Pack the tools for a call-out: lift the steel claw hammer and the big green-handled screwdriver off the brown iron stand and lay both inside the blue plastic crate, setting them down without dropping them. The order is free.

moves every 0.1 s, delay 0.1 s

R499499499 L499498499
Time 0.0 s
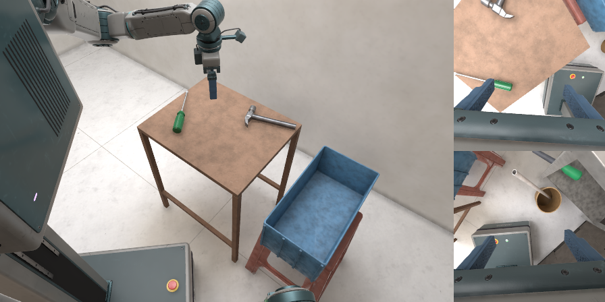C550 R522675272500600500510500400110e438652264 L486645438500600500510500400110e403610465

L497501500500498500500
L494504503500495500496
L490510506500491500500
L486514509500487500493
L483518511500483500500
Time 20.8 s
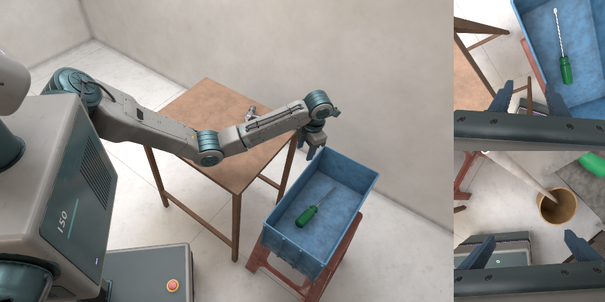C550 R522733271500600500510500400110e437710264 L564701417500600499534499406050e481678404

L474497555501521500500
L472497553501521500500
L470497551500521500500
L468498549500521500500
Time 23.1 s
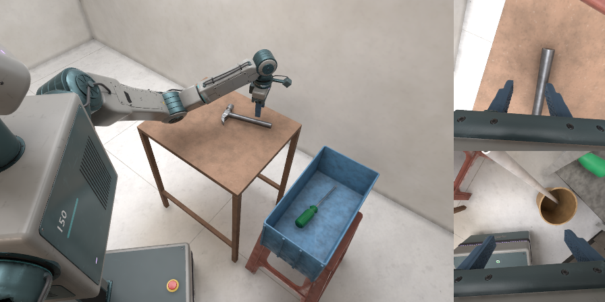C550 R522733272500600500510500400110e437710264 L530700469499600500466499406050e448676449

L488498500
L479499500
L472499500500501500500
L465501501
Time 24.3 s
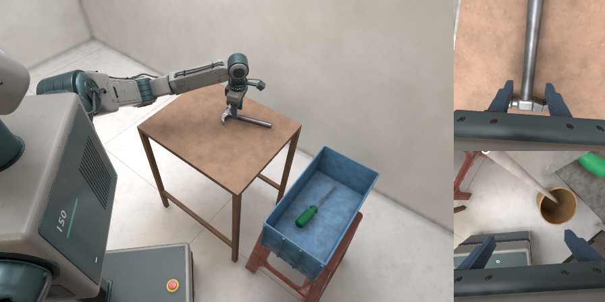C550 R522733271500600500510500400110e438709264 L508704470500600500464500407050e421670463

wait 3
L498500500
L498502500
L498504500
L499505500
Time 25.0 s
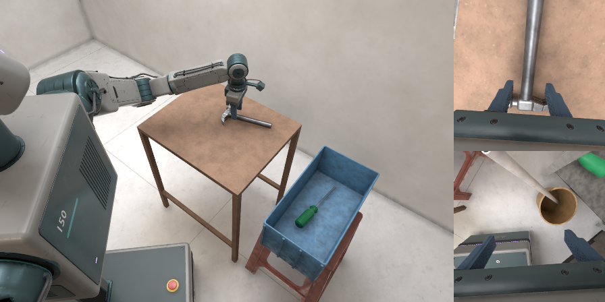C550 R522733272500600500510500400110e438709264 L507704470500600500464500407050e420670463

L499506500
L499506500
L499506500
L499505500
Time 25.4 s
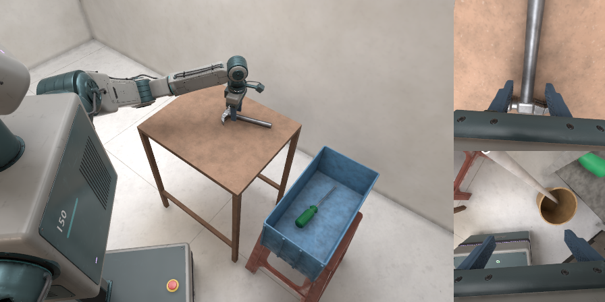C550 R522733272500600500510500400110e438710264 L507707471499600500464500407050e419670463

L499506500
L499506500
L499506500
L499506500
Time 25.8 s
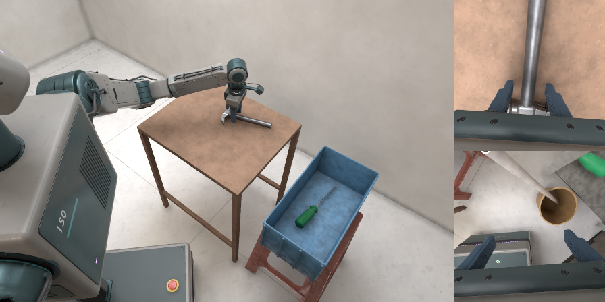C550 R522733272500600500510500400110e438710264 L507709471500600500464500407050e419671462

L499505499
L499504499
hold
hold
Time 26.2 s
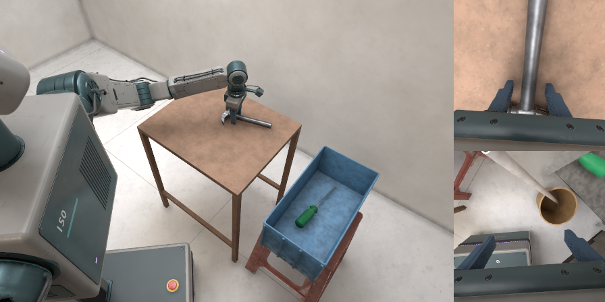C550 R522733272500600500510500400110e438710264 L507712471500600500464500407050e419672461

L500500500500500500460
L500500500500500500460
L500500500500500500460
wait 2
L499500499500500500468
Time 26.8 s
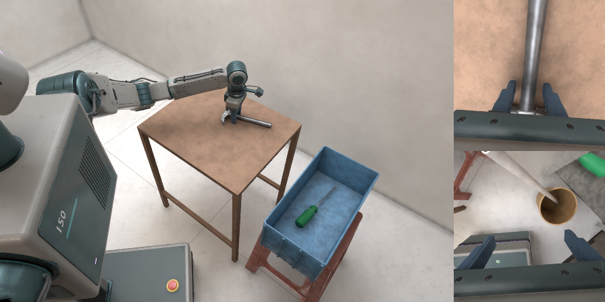C550 R522733271500600500510500400110e438709264 L507712471500600500464500407032e419673461

hold
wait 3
L499497499
L499493499
L499486499
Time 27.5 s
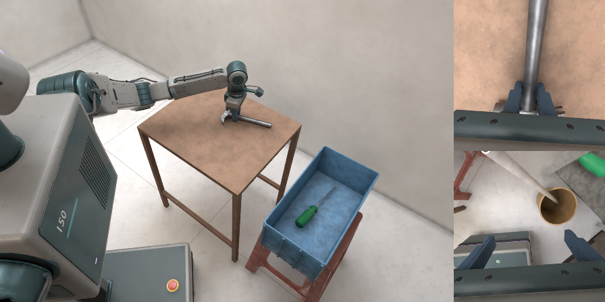C550 R522733272500600500510500400110e438710264 L507712471500600500464500407022e419672461

L500480499
L502475499
L503475498
L504478498
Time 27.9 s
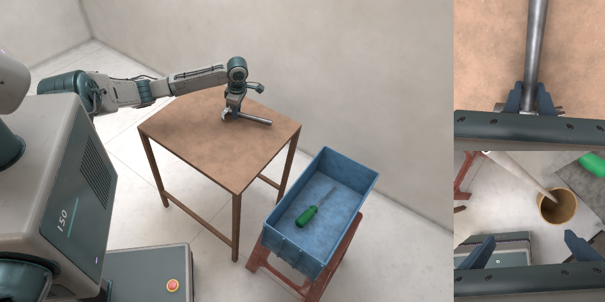C550 R522733272500600500510500400110e438710264 L507707471499600500464500407022e420671462

L504482498
L503488498
hold
hold
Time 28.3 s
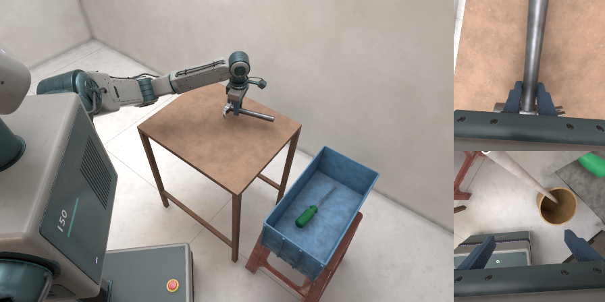C550 R522733272500600500510500400110e438710264 L509702470499600500464500407022e422669463

hold
L505496497
L513495495
L524495491500498499500
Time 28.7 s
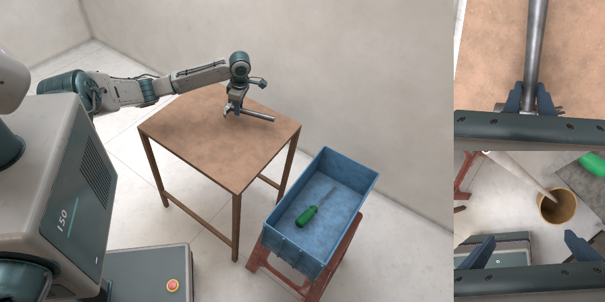C550 R522733272500600500510500400110e437710264 L510702470499600500464500407022e423670463

L533496487500496499500
L540496483500492499500
L544495479500489500500
L545494476500487500500
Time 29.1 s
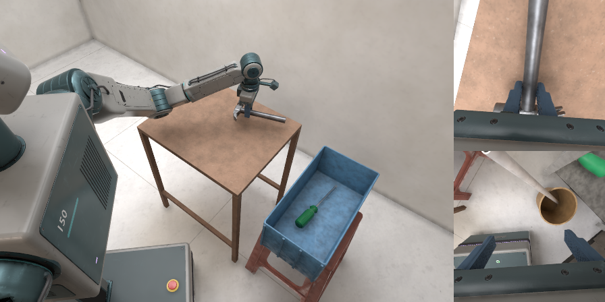C550 R522733272500600500510500400110e438710264 L521702466500600500469500405022e435676455

L544494474500486499500
L543495472501486499500
L542495470501485498500
L541496466500485499500
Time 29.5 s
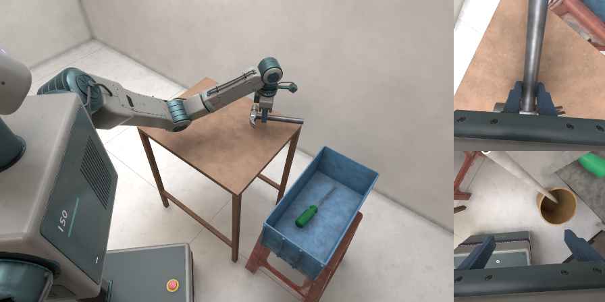C550 R522733272500600500510500400110e437710264 L536701458499600500485500401022e452679442

L539495463500486499500
L537495461500486499500
L534495459500486499500
L531495457500486499500
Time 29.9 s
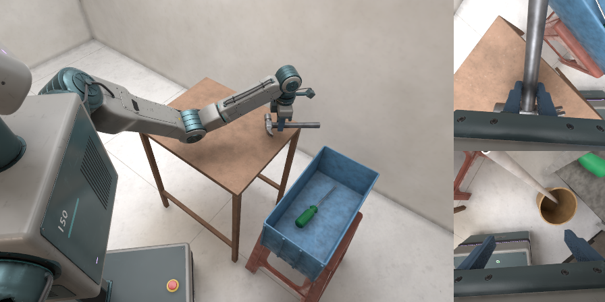C550 R522733272500600500510500400110e437710264 L549701446500600500502500400022e466680429

L528496455500486500500
L527497454501486500500
L525498453500486500500
L524498453500486499500
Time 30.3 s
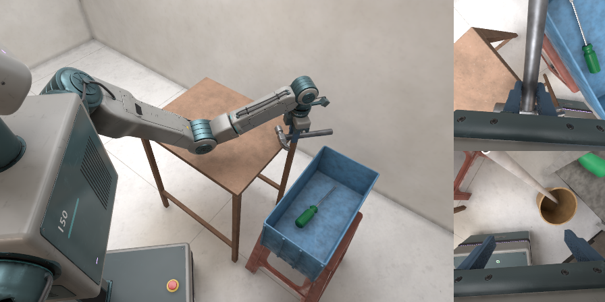C550 R522733272500600500510500400110e437710264 L558701431499600500519500402022e475679416

L522499453500486499500
L520499451500486499500
L517500450500486500500
L514500448500486500500
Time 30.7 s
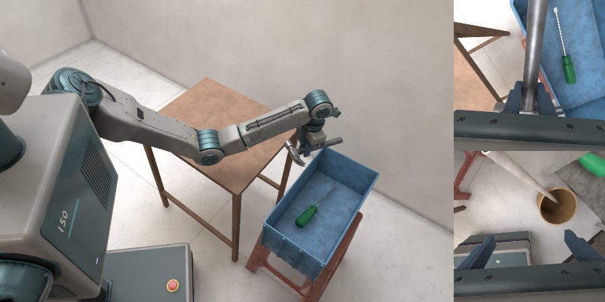C550 R522733271500600500510500400110e437710264 L566702415499600500535500406022e482678403

L512500448500486499500
L510499448500486499500
L508500448500486499500
L507501448500486500500
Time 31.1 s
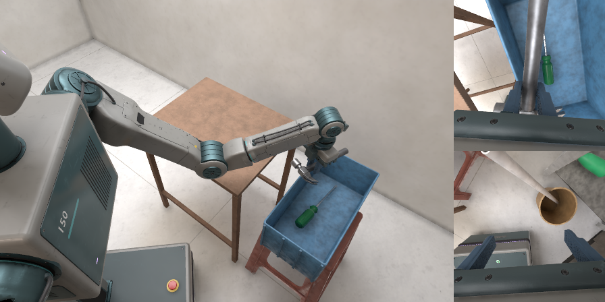C550 R522733271500600500510500400110e437710264 L570703397500600500550500414022e485677390

L507502448500486500500
L505502447500486499500
L503503447500486499500
L501504450500489499500
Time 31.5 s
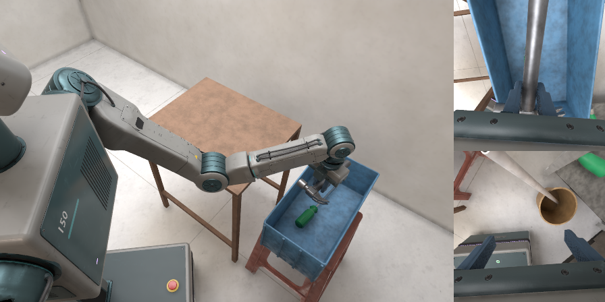C550 R522733271500600500510500400110e437710264 L572705379500600500564500423022e486676378

L501504455500492500500
L501503464500495500500
L501502473
L500500484
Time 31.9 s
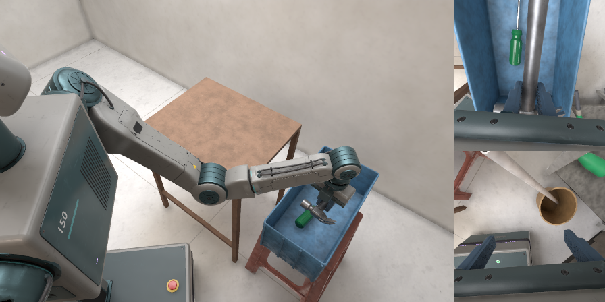C550 R522733271500600500510500400110e437710264 L573707365499600500571500430022e486675367

hold
L499497498
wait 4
L499497501
hold
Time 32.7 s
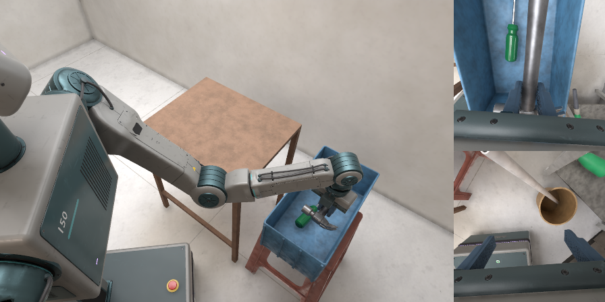C550 R522733271500600500510500400110e437710264 L573708362500600499571500430022e485675365

hold
L498502501
L498508502
L498518501
L499524501
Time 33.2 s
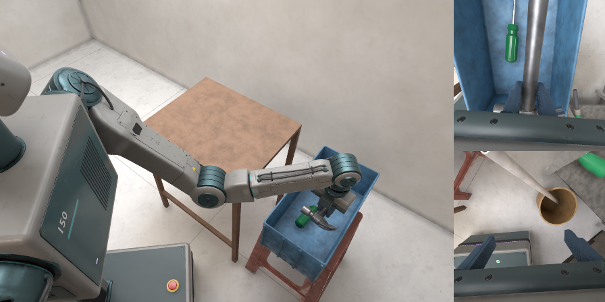C550 R522733271500600500510500400110e437710264 L573710362499600499571500430022e485675365

L499530500
L499534501
L499537501
L499538501
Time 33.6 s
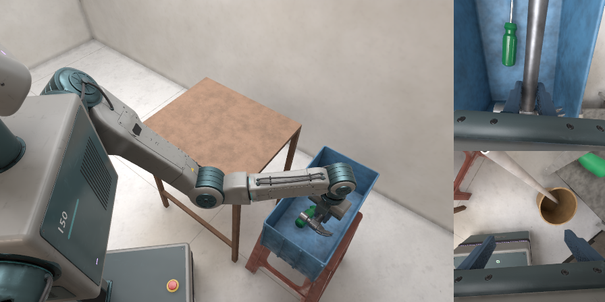C550 R522733271500600500510500400110e437710264 L573721362499600499572500430022e484677366

L499537500
L499537500
L499537500
L500536501
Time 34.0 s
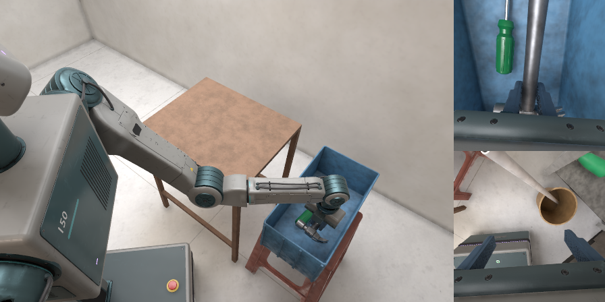C550 R522733271500600500510500400110e437710264 L573735362499600499571500430022e483679367

L500534501
L500530501
L499524501
L499517501
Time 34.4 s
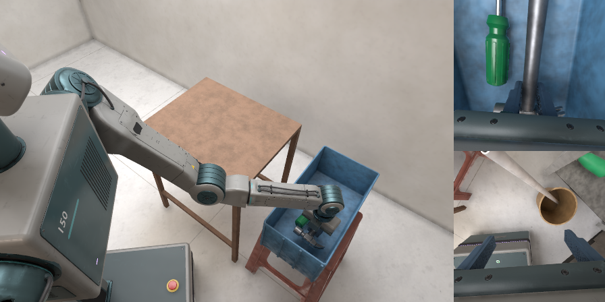C550 R522733271500600500510500400110e437710264 L573748363499600499571500430022e484678368

L499509500
L499502500
hold
hold
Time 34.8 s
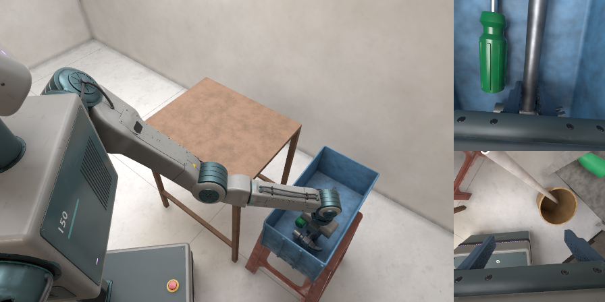C550 R522733271500600500510500400110e437710264 L573752363500600499572500430022e485676369

hold
L499498500
L499499500
L499500500
L499501500
hold
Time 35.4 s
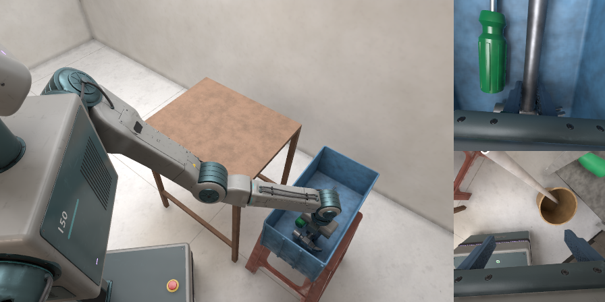C550 R522733271500600500510500400110e437710264 L573753363499600499571500430022e485676369

L499500500
L499499500
L499499500
L499499500
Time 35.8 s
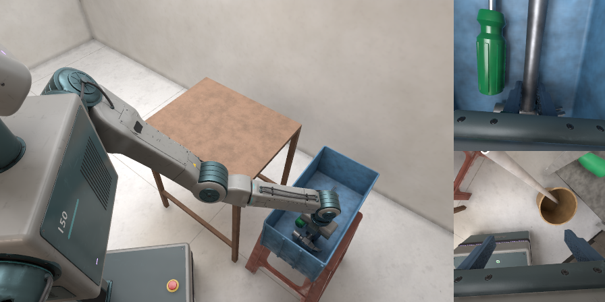C550 R522733271500600500510500400110e437710264 L573754363499600499572500430022e485676369

L499499501
L499499501
L499499500
L499499499
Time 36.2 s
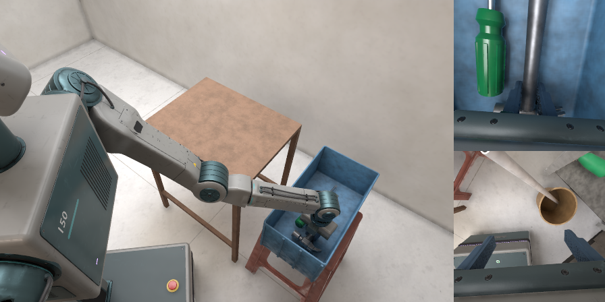C550 R522733271500600500510500400110e437710264 L573755363499600499572500430022e486676370

L499500499
L499500499
L499501500500500500500
L499502500
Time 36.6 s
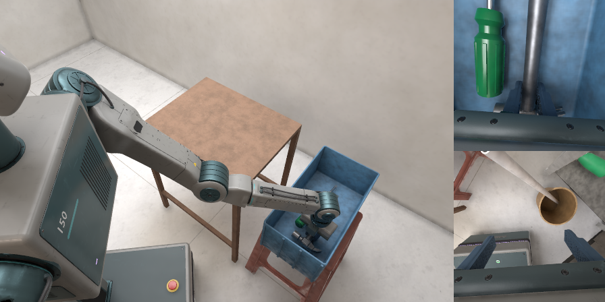C550 R522733271500600500510500400110e437709264 L573755363500600500572500430022e486675369

L499497500
hold
hold
hold
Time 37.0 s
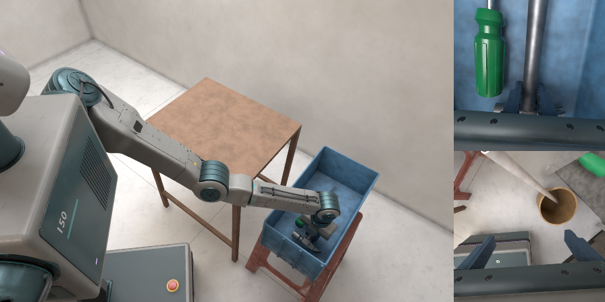C550 R522733271500600500510500400110e437710264 L573755363500600500572500430022e486675369

hold
hold
L499499500500500500515
L499499500500500500513
hold
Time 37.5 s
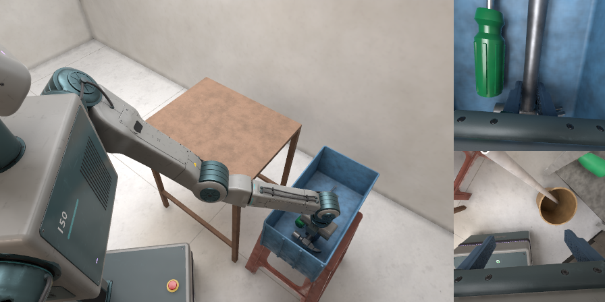C550 R522733271500600500510500400110e437710264 L573755363500600500572500430022e486675369

hold
hold
hold
hold
